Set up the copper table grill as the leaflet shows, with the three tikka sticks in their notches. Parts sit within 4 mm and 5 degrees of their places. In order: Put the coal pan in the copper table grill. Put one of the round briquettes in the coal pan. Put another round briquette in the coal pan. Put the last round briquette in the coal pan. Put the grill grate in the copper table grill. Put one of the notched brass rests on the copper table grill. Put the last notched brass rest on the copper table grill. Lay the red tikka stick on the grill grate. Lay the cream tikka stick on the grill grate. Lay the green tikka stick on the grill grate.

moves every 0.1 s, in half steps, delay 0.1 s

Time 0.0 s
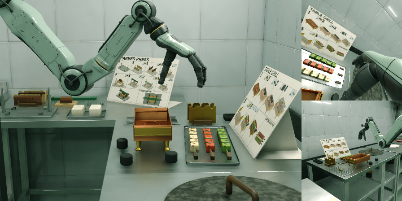C513 R526566597500600500596500472115t519487648i527625649m505626650r484626645e436568616

hold
Rm500498500
Ri497500500m500477498r500488501
Ri495500500m501448482r500451492
Ri493500499m502437455r502431465
Rm502456451r503443438
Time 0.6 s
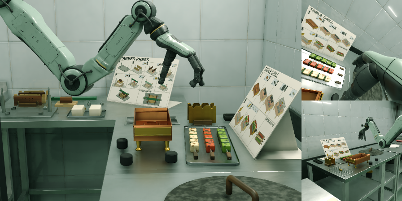C513 R526566597500600500596500472097t519487648i523624649m506583638r483589642e436568616

Rm502482466r504475447
Rm501496487
Rm500499493r500500492
Ri500501500m500500495
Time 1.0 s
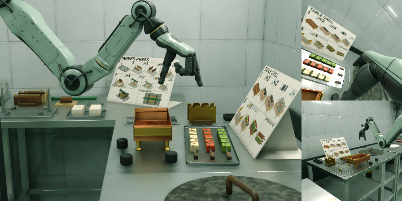C513 R526566597500600500596500471081t520487647i520621650m508553595r487548581e436568616

R507500507500500497500t500503501i500497500m500500496
R517502517500500492500t500507501i500493500
R534506531500500486500t500510501i500491500
R551510545501500479500t500510500i500491500
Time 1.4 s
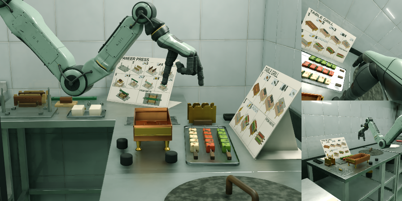C513 R529567599504600500596496471072t520492649i520615650m508553590r487548580e435569617

R562512557501502476500t500510500i500491500
R568512562503502477500t500510500i500495500
R572512564506502480500t500505500i500495500
R573512562507502482500t500504500i500496500
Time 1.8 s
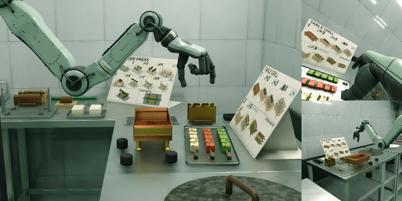C513 R544569611520598502594482470055t520505649i520605650m508553590r487548580e435571623

R575510561508502486500t500504500
R576510562511502492500t499500500i500499500
R576510562514500494500t500506500i500493500m500500499r500500499
R575512561516500499500t500501500i499500500m500499500r499500500
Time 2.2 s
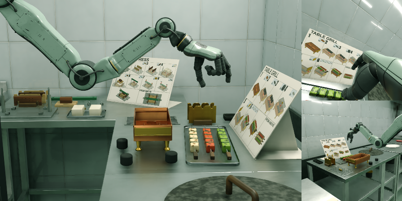C513 R561571625527596508592477468050t519508649i520602650m508553590r487548580e440566628

R572510558517498503500t500503500i500498500m500499500r499500500
R569508552517498506500t500499500i500503500m500500501r500500501
R565506548516496507500i500502500r501500500
R555504541514496508500
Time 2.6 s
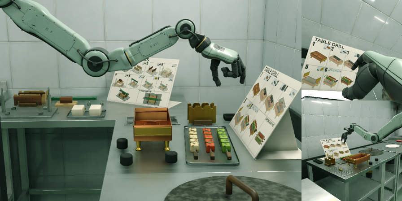C513 R577574638522595521593485467046t520511649i520600650m508552590r486548580e451555631

R545504534514496508500
R540504528514496508500
R533502521511498508500
R523500514507498504500
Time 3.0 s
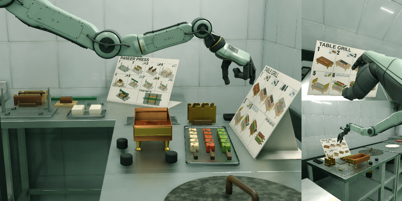C513 R586575646514594531595496469048t520510649i519601650m508552590r487548580e462538632

R510500507
hold
hold
hold
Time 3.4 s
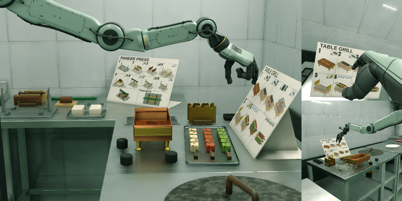C513 R588575647513593533595498470048t520510649i519601650m508552590r487548580e465531632

R500500500501500501500 B500500506
B500500518
B500500532
R500500506 B500500544
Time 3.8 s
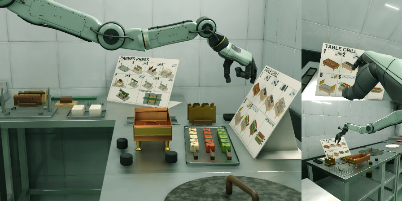C513 R588575655511593534596498473048t520510649i519601650m508552590r487548580e465531635

R500500508 B500500551
B500500554
B500500552
B500500546
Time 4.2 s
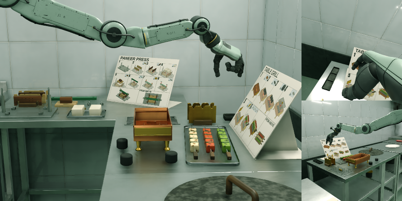C513 R582576693506593535599498488048t520510649i519601650m508552590r487548580e464531652

B500500536
B500500523
R501500496 B501500509
R501500493 B509500501
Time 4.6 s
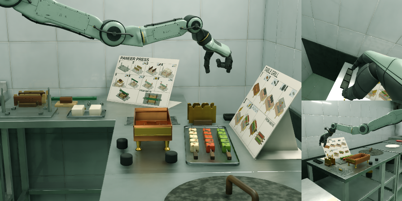C513 R576575715502593535600498498048t520510649i519601650m508552590r487548580e462531665

B522500499
B535500499
B544500499
B547500499
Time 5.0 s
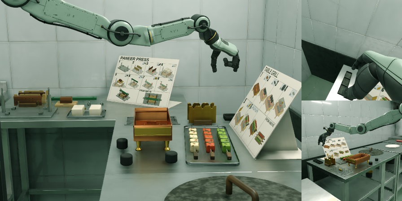C513 R586575713503593536600498498048t520510649i519601650m508552590r487548580e471531664

B544500499
R496494499 B536500499
B523500499
hold
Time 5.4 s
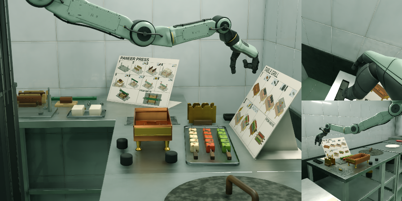C513 R606576713502593536600499498048t520510649i519601650m508552590r487548580e490531664

hold
hold
hold
hold
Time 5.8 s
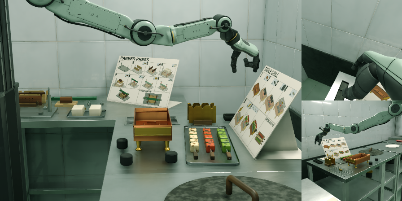C513 R605575713503593536600498497048t520510649i519601650m508552590r487548580e492531664

hold
hold
hold
hold
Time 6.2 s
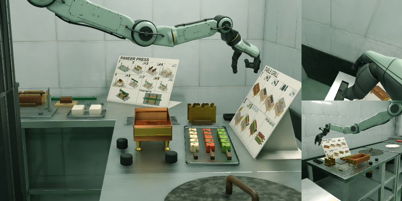C513 R606576713502593536600498497048t520510649i519601650m508552590r487548580e492531664

hold
hold
R501508499e500508500
R500518500e500518500
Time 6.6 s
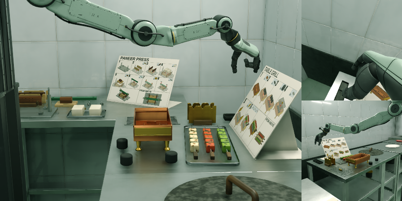C513 R606576713503593536600498497048t520510649i519601650m508552590r487548580e492531664

R499530501e500530500
R500540500e500538500
R500550500e500542500
R500548500e500542500
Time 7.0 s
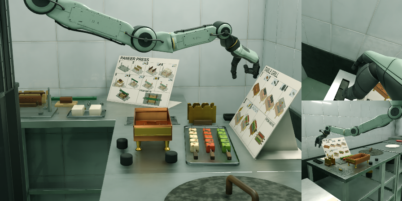C513 R606583713502593536600498497048t520510649i519601650m508552590r487548580e492537664

R500542500e500540500
R500538500e500540500
R500538500e500542500
R500544500e500544500
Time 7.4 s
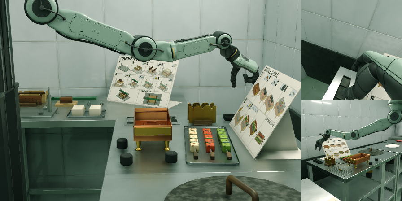C513 R606593713502593536600498497048t520510649i519601650m508552590r487548580e492546664

R500544500e500544500
R500542500e500542500
R500540500e500542500
R499542499e500542500
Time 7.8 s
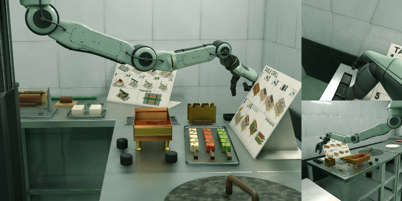C513 R606603713502593536600498497048t520510649i519601650m508552590r487548580e492555664

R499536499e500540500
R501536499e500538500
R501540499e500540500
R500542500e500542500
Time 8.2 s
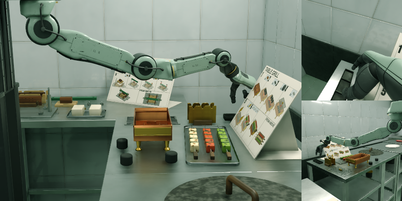C513 R606611713503593535600498497048t520510649i519601650m508552590r487548580e492564664

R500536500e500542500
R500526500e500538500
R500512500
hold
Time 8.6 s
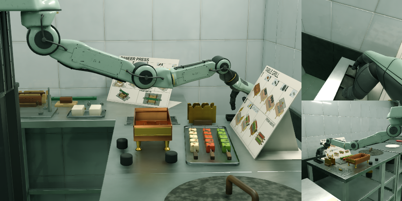C513 R606618713503593536600498497048t520510649i519601650m508552590r487548580e492573664

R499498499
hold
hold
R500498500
